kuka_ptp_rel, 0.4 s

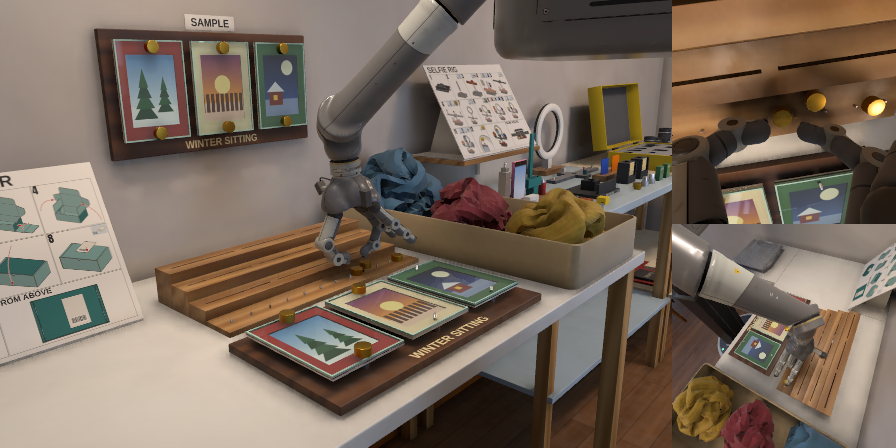R joints 60 86 44 85 110 -57 -27, 548 -292 44, -4 -10 -99, -41 -90 11, 27, tips 0 -26 158, 30 125 156, 0 24 160, -30 125 157. Torso joints 990. Camera 16 666 401, 50 -83 -25, -86 -51 -3

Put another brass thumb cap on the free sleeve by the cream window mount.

PTP_REL {A1 -0.40, A2 1.82, A3 -0.75, A4 -1.67, A5 -1.02, A6 0.99, A7 -1.01}
GRIP(27.2)
